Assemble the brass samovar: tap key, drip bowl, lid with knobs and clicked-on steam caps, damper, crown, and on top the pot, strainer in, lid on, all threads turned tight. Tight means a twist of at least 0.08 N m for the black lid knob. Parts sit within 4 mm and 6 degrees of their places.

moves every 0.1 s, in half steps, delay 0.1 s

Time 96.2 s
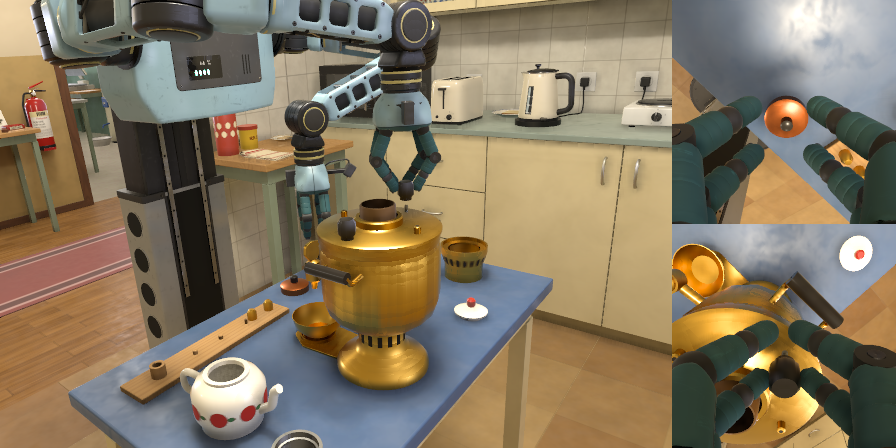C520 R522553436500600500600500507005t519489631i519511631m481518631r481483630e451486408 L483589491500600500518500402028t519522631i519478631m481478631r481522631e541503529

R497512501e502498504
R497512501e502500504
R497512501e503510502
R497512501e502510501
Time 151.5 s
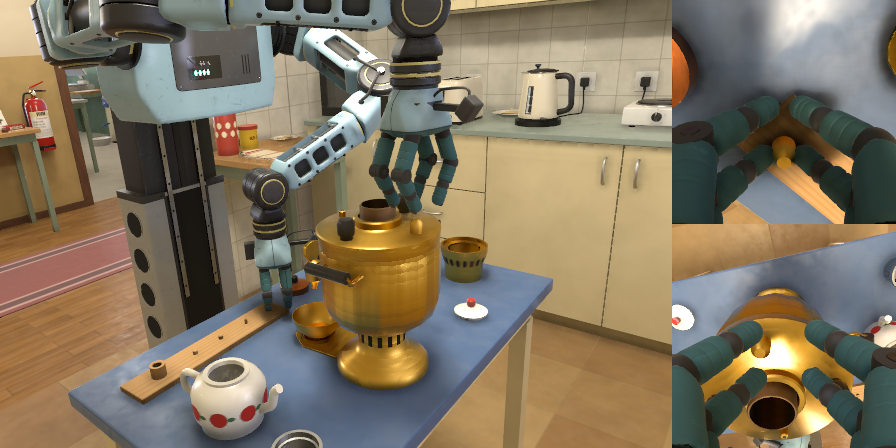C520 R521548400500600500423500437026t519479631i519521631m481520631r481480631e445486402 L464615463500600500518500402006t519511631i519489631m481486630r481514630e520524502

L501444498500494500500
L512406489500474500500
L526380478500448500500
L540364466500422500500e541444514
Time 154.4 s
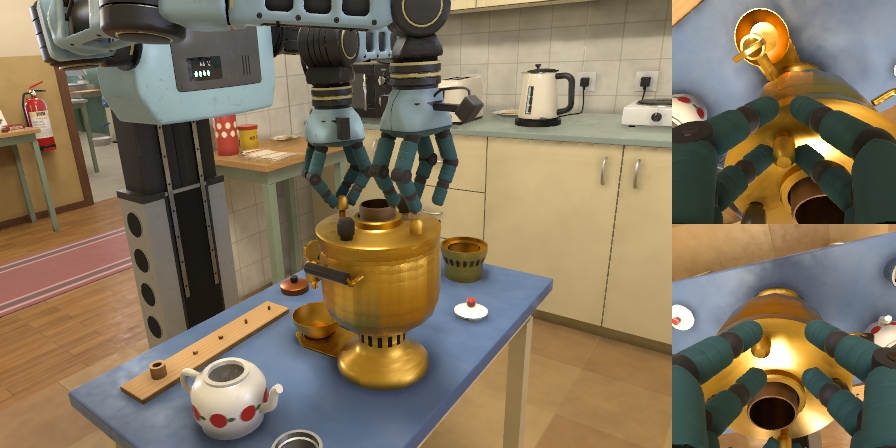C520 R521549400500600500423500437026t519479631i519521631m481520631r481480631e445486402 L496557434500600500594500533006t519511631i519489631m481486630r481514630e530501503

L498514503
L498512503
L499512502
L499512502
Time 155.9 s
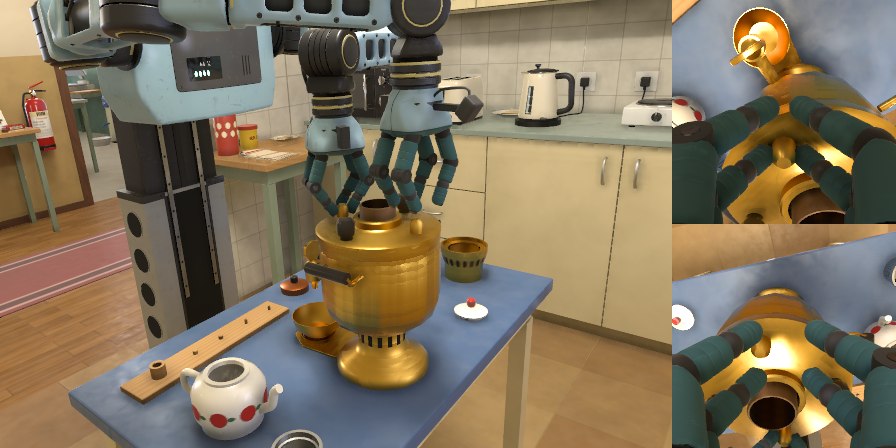C520 R521548400500600500423500437026t519479631i519521631m481520631r481480631e445486402 L496560434500600499594500533006t519511631i519489631m481485630r481515630e530503503

Lt500507500i500493500m500495500r500505500
Lt500509500i500491500m500491500r500509500
Lm500493501r500506501
Lm500499501r500501501
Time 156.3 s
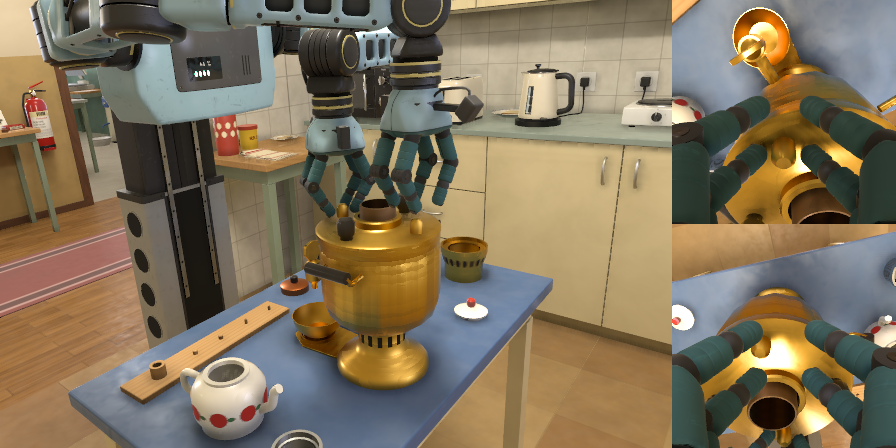C520 R521549400500600500423500437026t519479631i519521631m481520631r481480631e445486402 L496560434500600499594500533021t519519631i519482631m481479630r481521630e530503503

L499494502
L499478502
L502464504
L516466508501500498500
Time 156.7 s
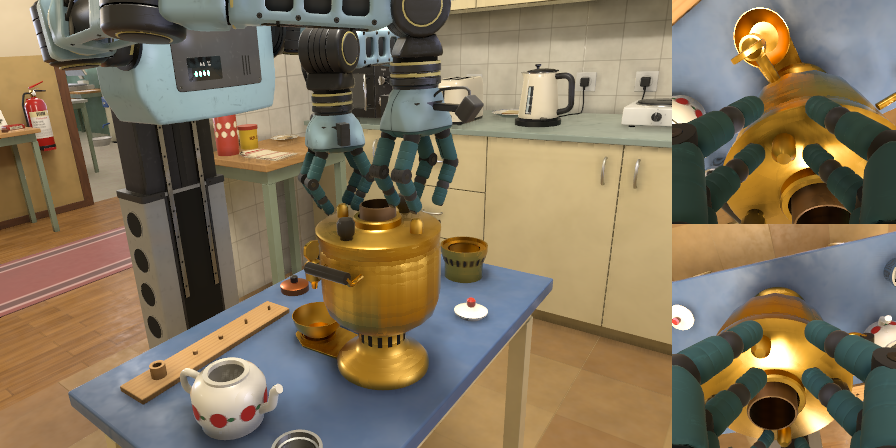C520 R521548400500600500423500437026t519479631i519521631m481520631r481480631e445486402 L496558434500600499594500533026t519521631i519479631m481479631r481521631e530502503

L527478513
L526498512
L516512508
L507514504
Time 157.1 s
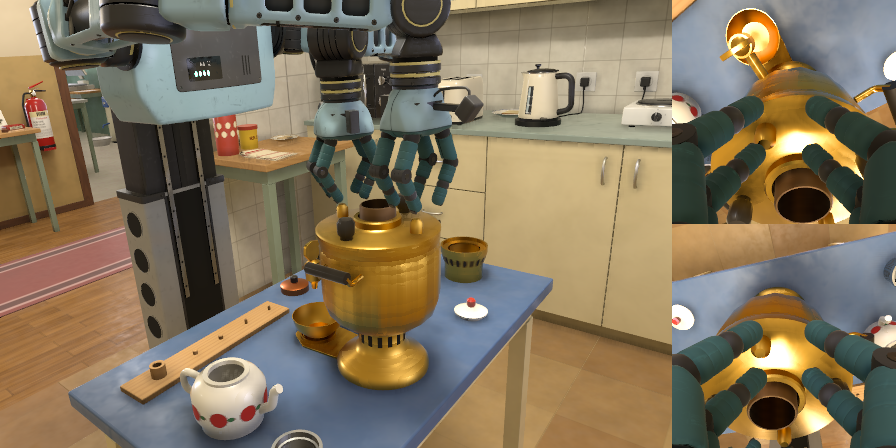C520 R521548400500600500423500437026t519479631i519521631m481520631r481480631e445486402 L500555435500600500594500533026t519521631i519479631m481479631r481521631e531500505

L502506504
L501490503
L502474501
L502460501
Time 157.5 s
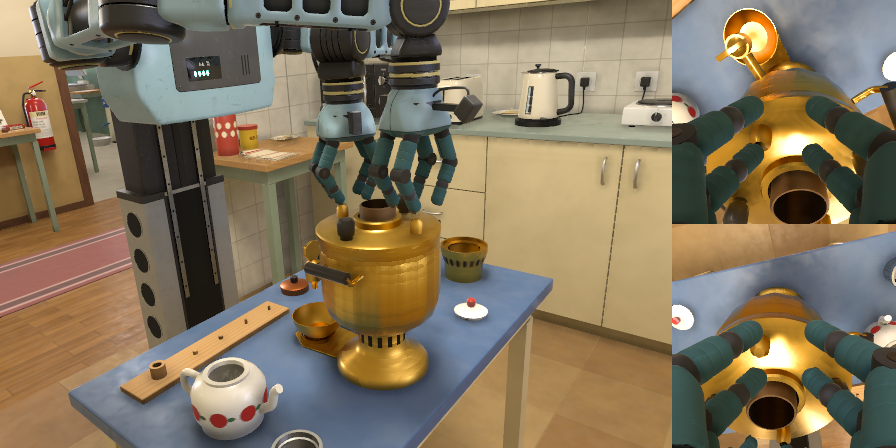C520 R521549400500600500423500437026t519479631i519521631m481520631r481480631e445486402 L501555435500600500594500533026t519521631i519479631m481478631r481521631e532501506

L498458503
L495470504
hold
hold
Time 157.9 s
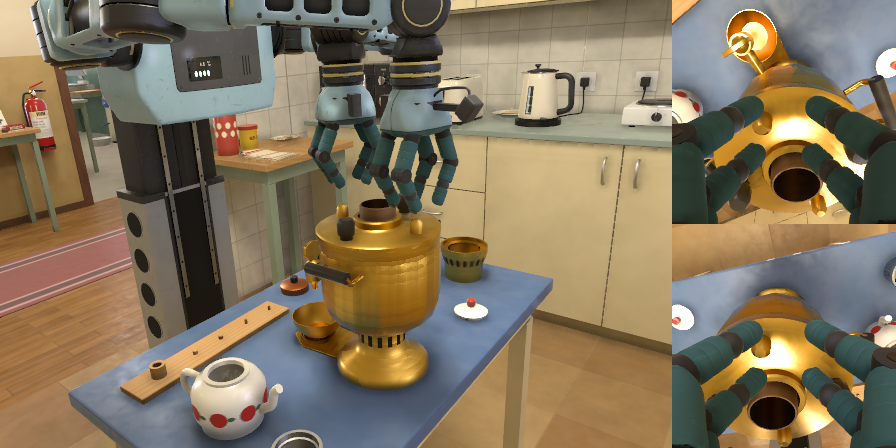C520 R521548400500600500423500437026t519479631i519521631m481520631r481480631e445486402 L501549436500600500594500533026t519521631i519479631m481479631r481521631e532498505

hold
hold
hold
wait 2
L497500501
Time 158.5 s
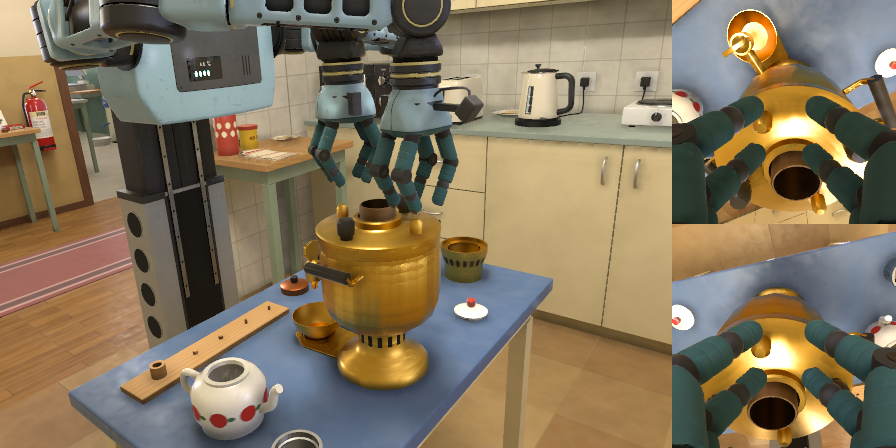C520 R521548400500600500423500437026t519479631i519521631m481520631r481480631e445486402 L501548435500600500594500533026t519521631i519479631m481479631r481521631e532498505

hold
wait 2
R507510512t500499500i500501500m500502500r500498500
R517524518
R521538523
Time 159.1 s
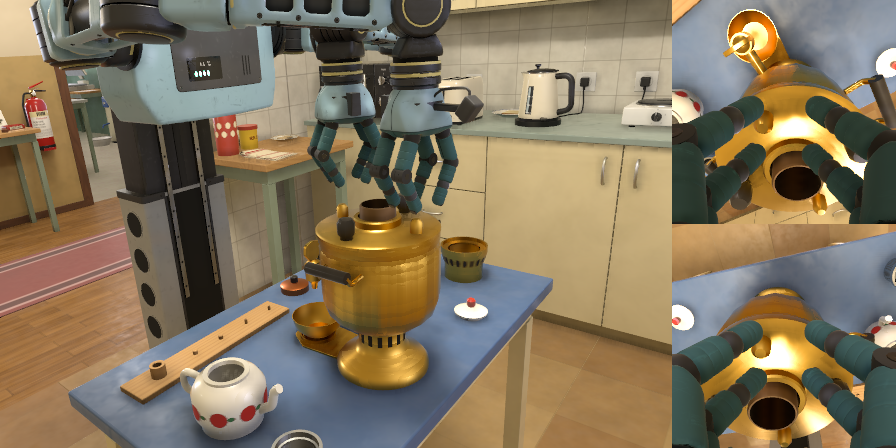C520 R522549401500600500423500437026t519479631i519521631m481521631r481479631e445486402 L501549435500600500594500533026t519521631i519479631m481479631r481521631e532498505

R519544519
R510544514
R503538507
R500524504
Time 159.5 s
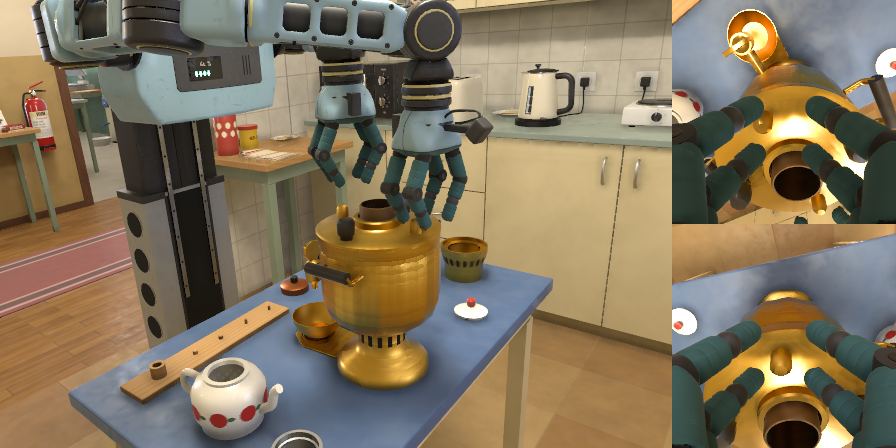C520 R525556404499600500423499437028t519478631i519522631m481522631r481478631e449490406 L501549435500600500594500533026t519521631i519479631m481479631r481521631e532498505

hold
hold
hold
Rt500509500i500492500m500492500r500508500
Rt500511500i500489500m500482494r500518494
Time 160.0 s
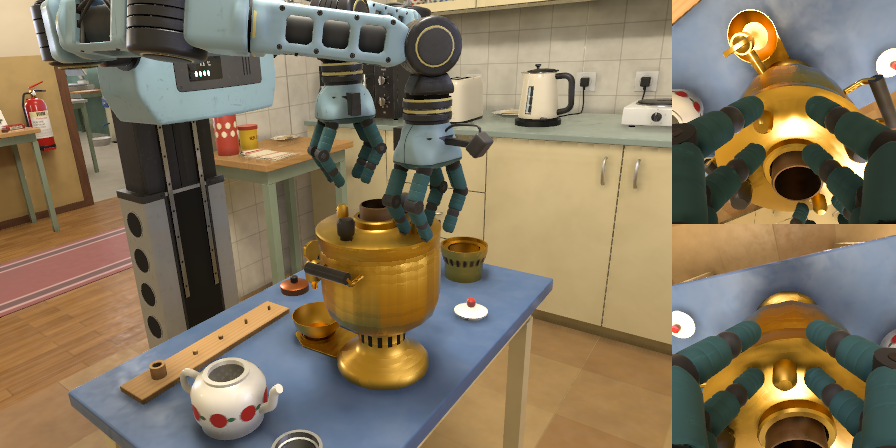C520 R525559404500600500423499437028t519478631i519522631m481522631r481478631e450492406 L501549435500600500594500533026t519521631i519479631m481479631r481521631e532498505

Rm500482494r500518494
Rm500482493r500518493
Rm500482492r500518492
hold
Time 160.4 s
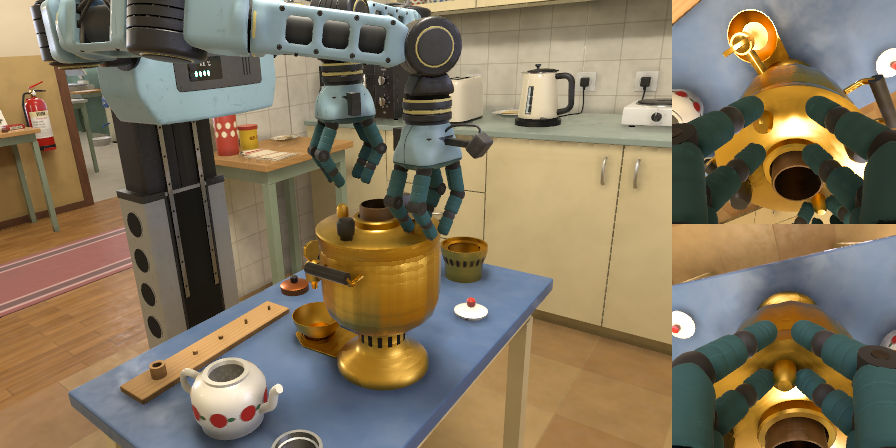C520 R525559404500600500423499437007t519489631i519512631m481515630r481486630e450492406 L501549435500600500594500533026t519521631i519479631m481479631r481521631e532498505

R497498501
hold
hold
R500498504
R501498506
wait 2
R500498504
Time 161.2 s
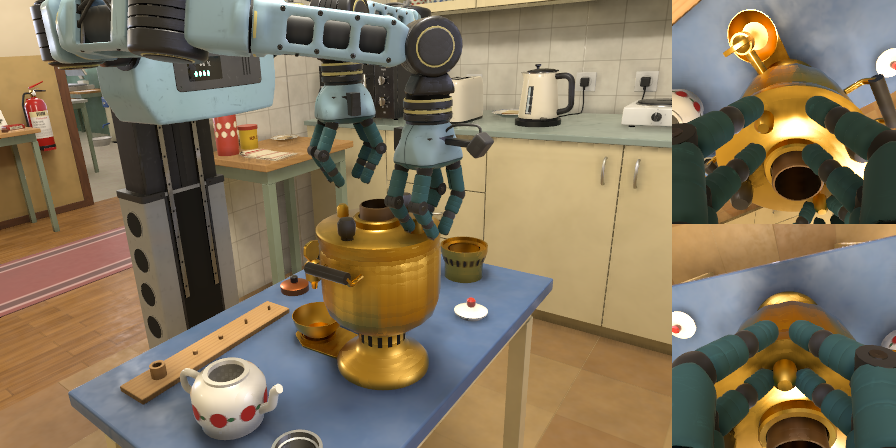C520 R526559404500600500423500437006t519489631i519511631m481515630r481486630e450492407 L501549435500600500594500533026t519521631i519479631m481479631r481521631e532498505

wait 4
R498498503
hold
hold
Rm500491497r500509497
R498494503m500501500r500499500
R498478503t500498500i500502500m500502500r500498500
R498458503t500495500i500505500m500504500r500496500
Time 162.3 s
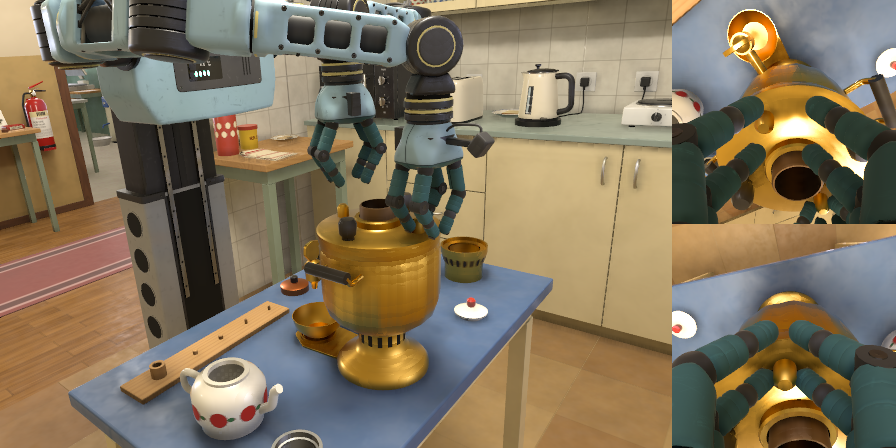C520 R526559404500600500423500437006t519489631i519511631m481516630r481486630e450492407 L501549435500600500594500533026t519521631i519479631m481479631r481521631e532498505

R498446503t500489500i500511500m500508500r500491500
R496446502m500507501r500494501
R497462501m500502501
R497480501
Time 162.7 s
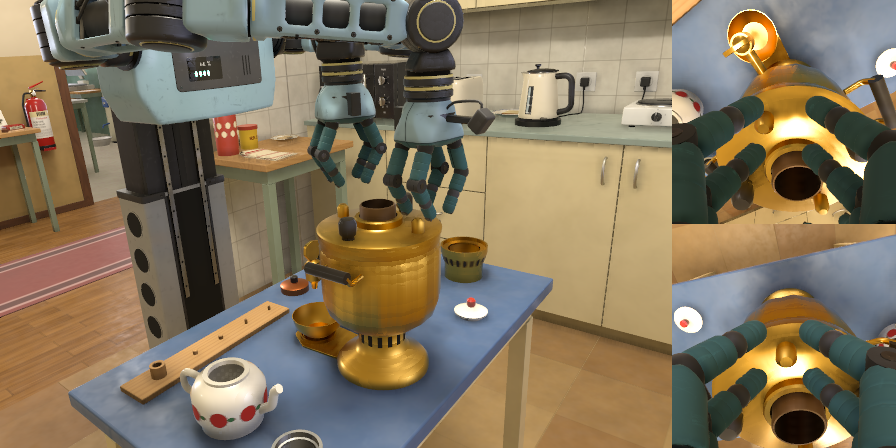C520 R526552405500600500423500437023t519480631i519519631m481522630r481479630e450488406 L501549435500600500594500533026t519521631i519479631m481479631r481521631e532498505

hold
hold
hold
hold
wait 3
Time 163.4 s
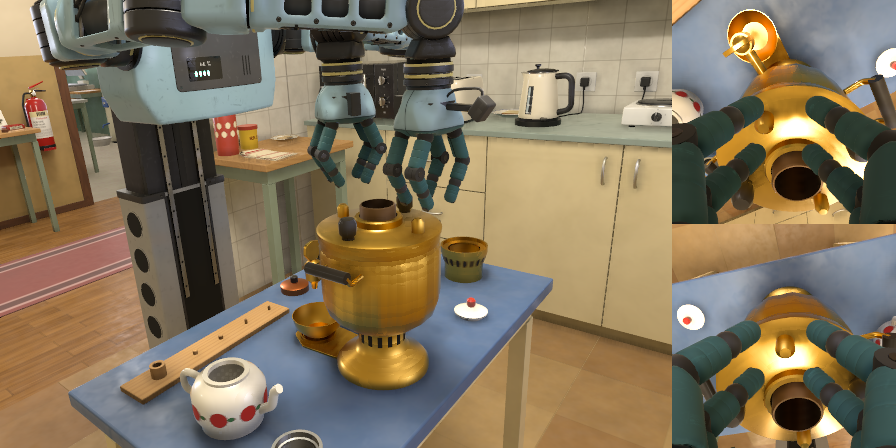C520 R526549405500600500423500437028t519478631i519522631m481522631r481478631e449487406 L501549435500600500594500533026t519521631i519479631m481479631r481521631e532498505

hold
L508502524t500511500i500488500m500488500r500511500
R495498504 L522508547t500523500i500476500m500476500r500523500
R484492521501496498500 L541522576t500533500i500467500m500466500r500534500
R469484544500490500500 L558536594t500529499i500470499m500470499r500531499
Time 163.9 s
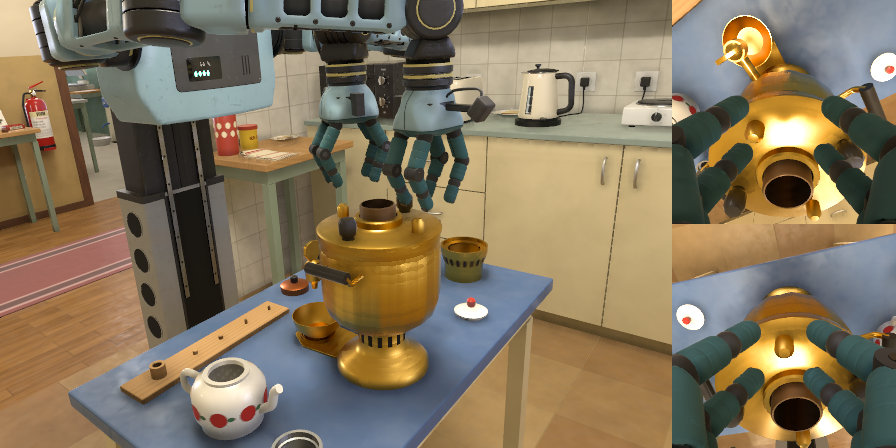C520 R526549405500600500423500437028t519478631i519522631m481522631r481478631e449487406 L503549440500600500594500533056t519537632i519465632m481465632r481535632e534498508

R450480575500484500500 L574550604i500480499m500480499r500520499
R434480600500478500500 L583562605
R422488619502474501500 L587570601
R415500626502472501500 L592576594
